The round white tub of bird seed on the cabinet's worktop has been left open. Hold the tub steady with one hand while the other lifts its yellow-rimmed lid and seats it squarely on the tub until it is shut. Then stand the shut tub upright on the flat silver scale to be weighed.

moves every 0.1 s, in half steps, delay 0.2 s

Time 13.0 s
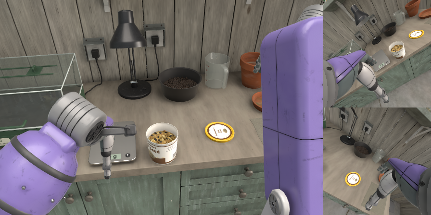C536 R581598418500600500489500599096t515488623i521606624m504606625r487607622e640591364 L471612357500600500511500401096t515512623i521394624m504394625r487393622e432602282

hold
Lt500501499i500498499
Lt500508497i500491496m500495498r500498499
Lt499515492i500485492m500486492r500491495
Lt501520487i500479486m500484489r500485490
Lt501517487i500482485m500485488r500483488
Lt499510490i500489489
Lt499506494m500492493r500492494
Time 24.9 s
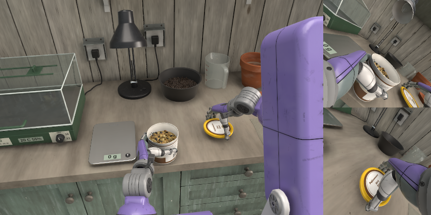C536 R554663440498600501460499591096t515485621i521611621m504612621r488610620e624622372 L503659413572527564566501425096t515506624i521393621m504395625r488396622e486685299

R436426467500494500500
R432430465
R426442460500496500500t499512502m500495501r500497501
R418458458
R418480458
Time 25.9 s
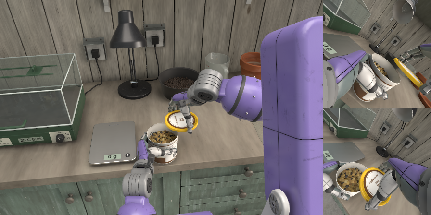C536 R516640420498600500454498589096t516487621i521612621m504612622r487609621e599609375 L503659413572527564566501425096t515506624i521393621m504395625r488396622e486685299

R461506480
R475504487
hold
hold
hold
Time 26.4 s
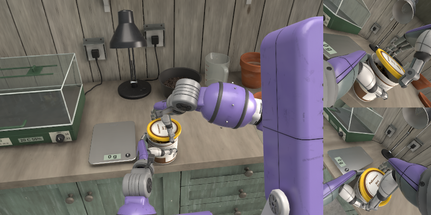C536 R502642413498600501455499589096t515486621i521611621m504612622r487609621e587609373 L503659413572527564566501425096t515506624i521393621m504395625r488396622e486685299

Lt496479502i501506502m501515502r500507502
hold
hold
R499508502501500506500
R498514503501500510500
R500516504
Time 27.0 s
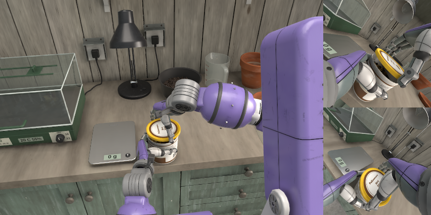C536 R502642413497600501454498589096t515486621i521611621m504612622r487609621e587609373 L503659413572527564566501425096t515506624i522393621m505395626r488396622e486685299

R501514503
R498510499
R495504497501500498500
R495504497503500495500t499511502i499489503r501495502e489486498
R498506499505500492500e489480498
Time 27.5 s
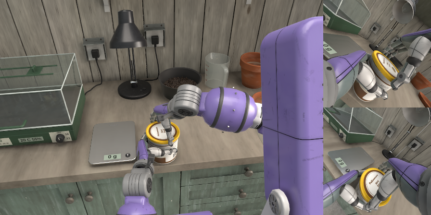C536 R502646413494600501454496589096t515486621i521611621m504612622r487609621e589612373 L503659413572527564566501425096t515506624i522393621m505395626r488396622e486685299

R498508499e494484499
R500508500i499490503r501494502e500490500 Lt501469503i499514504m499514499r500502500
hold
hold
R500504500498500499500
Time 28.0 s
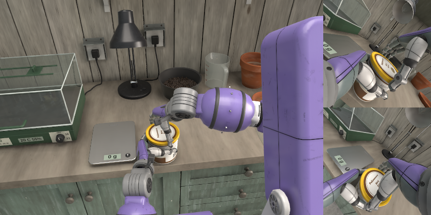C536 R502647413498600504454495589096t514486621i521611621m504612622r487608621e588608373 L503659413572527564566501425096t515506624i521392621m504395625r488395622e486685299

hold
hold
hold
Rt500510502i498490503r501493502
hold
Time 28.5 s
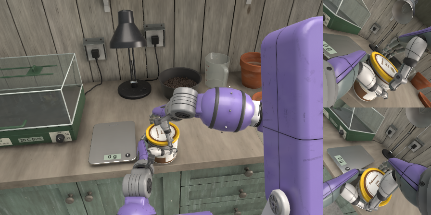C536 R502647413498600504454496589096t515486621i521611621m504612622r487608621e588608373 L503659413572526564566502425096t515506625i521392621m504395625r487395622e486685299

hold
hold
hold
hold
hold
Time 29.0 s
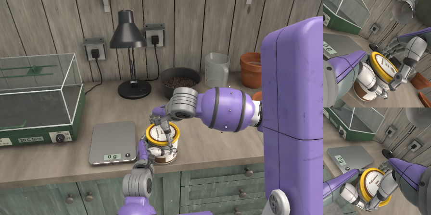C536 R502647413498600504454496589096t515486621i521612621m504612622r487608621e588608373 L503659413572526564566502425096t515506625i521392621m504395625r487395622e486685299

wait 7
Rt499505501i499495502m500497501r501496501
Rt500501500i500499500m500499500r500499500
Rt500499499i500501499m500501499r500501500
Rt500498499i500501499m500502499r500502499
Rt500498499i500502499m500502499r500502499
Rt500497498i500502498m500503498r500503498
Rt500494497i500506496m500505496r500507495
Rt499493496i500505497m500504497r501507495
Rr501507495
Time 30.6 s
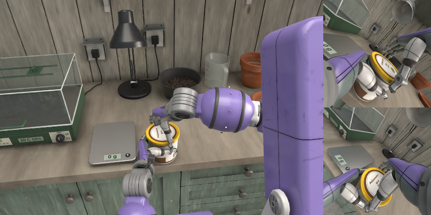C536 R502648413498600503454496589096t516482619i521614619m504615620r487612620e588608373 L503659413572526564566502425096t515506625i521392621m504395625r487395622e486685299

Rt498497498m500501500
R499496502t500498499
R499482502e497474498
R499474502497500501500e499466497
R499478502494502501500e495474497
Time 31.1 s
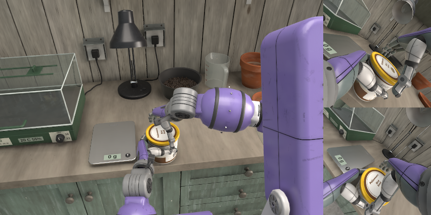C536 R502647413498600503454496589096t514475616i521619616m504619617r488620614e588608373 L503659413572526564566502425096t515506625i521392621m504395625r487395622e486685299

R496488502492502502500e492494497
R496490502
hold
hold
Rt500504503i500494504m500495504r500495504
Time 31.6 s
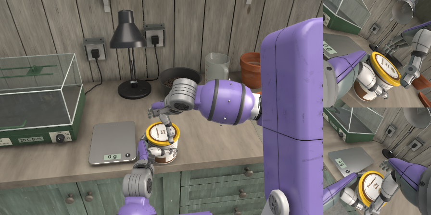C536 R501642413497600499455500589096t515474615i521619616m504619617r488620614e586603372 L503659413572526564566502425096t516506625i521392621m504395625r487395622e486686299

Rt500511506i500489507m500490506r500489507 L500502500
Rt500512507i500487508m500488507r500487507
Ri500486506m500487505r500486504
Rt501506503i500486503m500488502r500488502
Rt501508502i500489501m500489500r500489500
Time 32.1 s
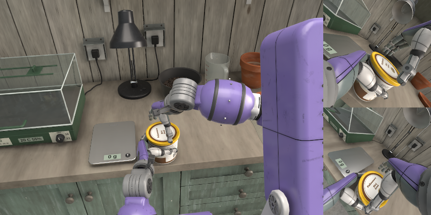C536 R501642413497600499455500589096t514484622i521608623m504608624r488608621e586603372 L503659413572526564566502425096t516506625i521392621m504395625r487395622e486686299

Rt500512502i500497499m500496500r500495500
Ri500499499m500496500r500496500
hold
Rt500502500i500497500
Ri500499500
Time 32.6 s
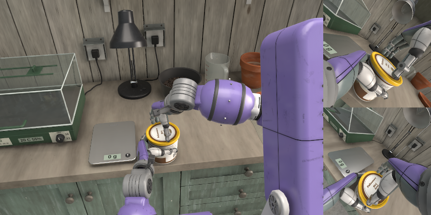C536 R501642413497600499455500589084t515497625i521595625m504597625r488596621e586603372 L503659413572526564566502425096t516506625i521392621m504395625r487395622e486686299

hold
R500504500i500501500
R499510502
R499514502
R500518500
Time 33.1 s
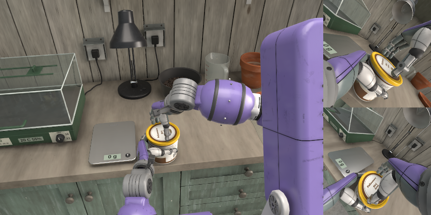C536 R501643413497600499455500589080t515499625i521594625m504595625r488595622e586603372 L503659413572526564566502425096t516506625i521392621m504395625r487395622e486686299

R500524500
R502530501
R500534500t500501500
R500534500m500501502
Rt500502500
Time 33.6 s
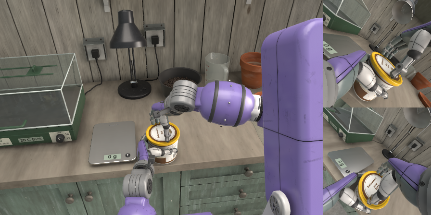C536 R501643414496600500455499589081t515498624i521594625m504594624r488595622e587604372 L503659413572526565567502425096t516506625i521392621m504395625r487395622e486686299

hold
Rt501502500m501501502
R502530501
R502518501t501503500
R500498500t501503501m501501502
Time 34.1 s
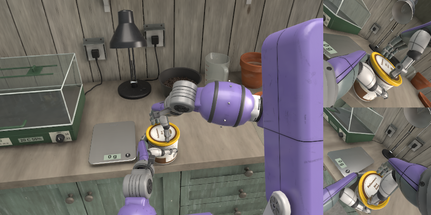C536 R501644414497600500455498589081t515498624i521594625m504594624r488595622e586604372 L503659413572526565566502425096t516505625i521392621m504395625r487395622e486686299

R504468500m500501502e505466496
R512438500499500502500t500499500i500501500m500502501r500501500e512448496 L498500503
R534428498t500492500i500507500m500506499r500507500 L492486505498498499500
R561438493500500500500t500489499i500509500m500509499r500508500 L481470507498496499500
R580454493t500491499r500508500 L461452518500490500500
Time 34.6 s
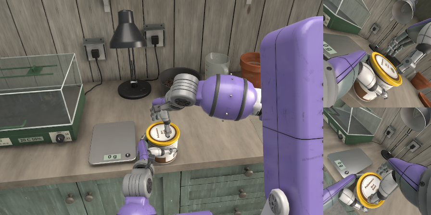C536 R502637414497600500455499589079t516501625i521594625m504596627r488595622e588598372 L503659413572526564566502425096t516506625i521392621m504395625r487395622e486685299

R588464491i500503499 L439446526502486501500
R582476490i500501500 L420462530500484500500
R569480491 L406482538500482500500
R553486495 L399496541500480500500
R537490497 L402500540501480498500
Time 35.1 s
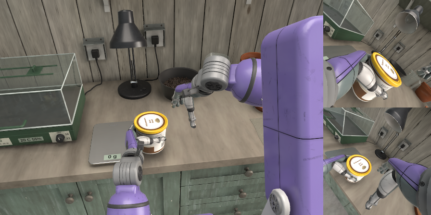C536 R522625412496600500455498589096t515489623i521604625m504604626r488604622e607592372 L490649418566526571573501432096t514506625i520392621m503395625r487395622e483682307

R520494498 L397500539501480498500
R506498499 L403500538500480500500
R500500500 L423504529500484500500
L451510519500488500500
L475512510
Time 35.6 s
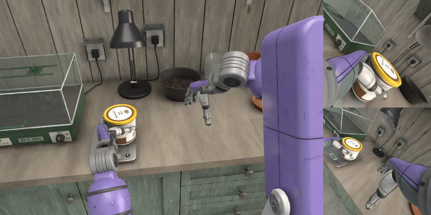C536 R530623411497600500455499589096t515489623i521604625m504604626r488605622e615591372 L461649431551526582585500447096t514506625i520392621m503394625r487395622e476675316

L487510506500496500500
L496506502
hold
hold
hold
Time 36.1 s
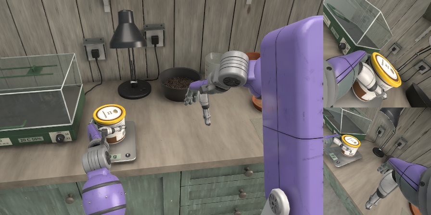C536 R530623411497600500455499589096t515489623i521604625m504604626r488605622e615591372 L455652433548526584587499450096t514506625i520392621m503394625r487395622e476675317

hold
hold
hold
L500504496506500499500
L498510492511500497500
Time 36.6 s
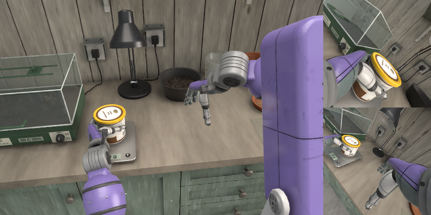C536 R530623411497600500455499589096t515489623i521604625m504604626r488605622e615591372 L455652433548526584587499451096t514506625i520392621m503394625r487395622e476675317

L499514494
L498510499
L500506500
L500508500500500500500
Lr500505501
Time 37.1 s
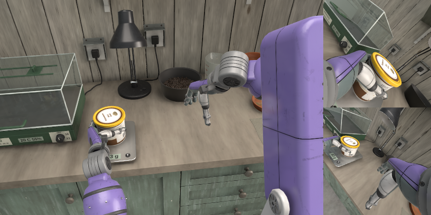C536 R530623411497600500455499589096t515489623i521604625m504604626r488605622e615591372 L455654432548521585587501451096t514506625i521392621m503395625r487395622e477676315

hold
L498506499
hold
hold
L500500500500500500500
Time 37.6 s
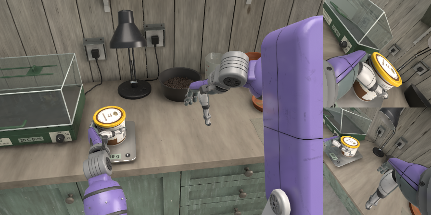C536 R531623411497600500455499589096t515489623i521604625m504604626r488605622e615591372 L455654432548521585587502451096t516506625i521393622m504395625r487395622e477676315

hold
hold
hold
L500498500500500500500
hold
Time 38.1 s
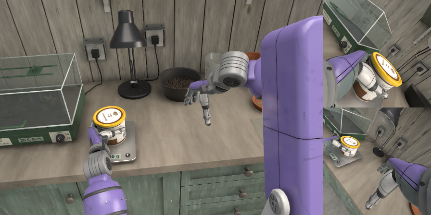C536 R531623411497600500455499589096t515489623i521604625m504604626r488605622e615591372 L455654432548521585587502451096t516506625i521392622m503395625r487396622e477676315

hold
hold
hold
hold
hold
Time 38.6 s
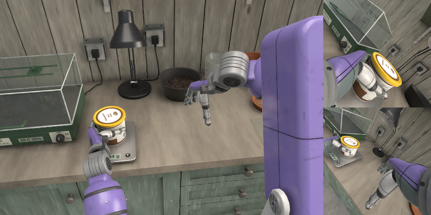C536 R531623411497600500455499589096t515489623i521604625m504604626r488605622e615591372 L455654432548521585587502451096t515506625i521393622m503395625r487396622e477676315

hold
hold
L500500500t501476503i500511503m501511500r501502500
Lt501496501i500499500m501498497r501493496
Lt502516493i500489494m501488493r501488494
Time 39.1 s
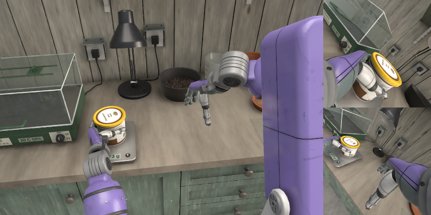C536 R530623411497600500455499589096t515489623i521604625m504604626r488605622e615591372 L455654432548521585587502451096t515506625i521392622m503395625r487396622e477676315

Lt501520490i500488493m501484491r500484491
Lt501522488i501488493m501486493r500488493
Lt500512492i501494496m500493496
Lt498504497i500498499m500498499
Lt498499500
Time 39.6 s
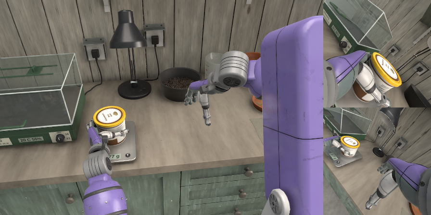C536 R530623411497600500455499589096t515489623i521604625m504604626r488605622e615591372 L455654432548521585587502451096t517528614i521379614m504378615r488379612e477676315

L495502490498500499500
L485504474
L472496454
L464484437
L459472430
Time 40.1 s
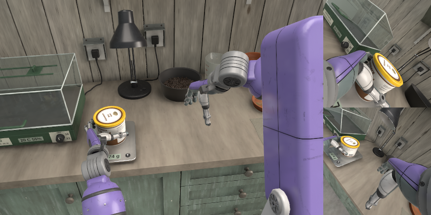C536 R531623411497600500455499589096t515489623i521604625m504604626r488605622e615591372 L453654429548521585587501451096t515528613i521378614m504378615r488378611e474677310

L461466431
L466462438
L473464450
L480470464
L485476474
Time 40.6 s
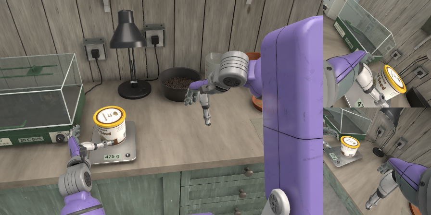C536 R530623411497600500455499589096t515489623i521604625m504604626r488605622e615591372 L443646411548521585587501451096t515528613i521378614m504378615r488378611e466675297

L491486485
hold
hold
hold
L500500500
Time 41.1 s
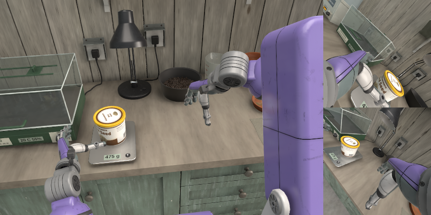C536 R530623411497600500455499589096t515489623i521604625m504604626r488605622e615591372 L440642406548521585587501451096t515528613i521378614m504378615r488378611e464674295

hold
hold
hold
hold
hold
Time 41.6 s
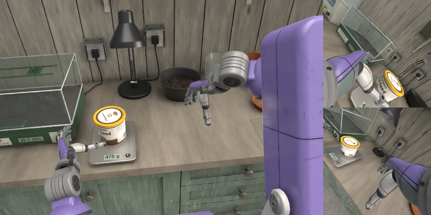C536 R530623411497600500455499589096t515489623i521604625m504604626r488605622e615591372 L440642406548521585587501451096t515528613i521378614m504378615r488378611e464674295

hold
hold
hold
hold
hold
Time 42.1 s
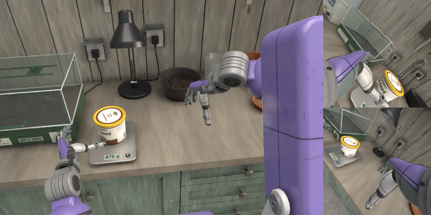C536 R531623411497600500455499589096t515489623i521604625m504604626r488605622e615591372 L440642406548521585587501451096t515528613i521378614m504378615r488378611e464674295

done
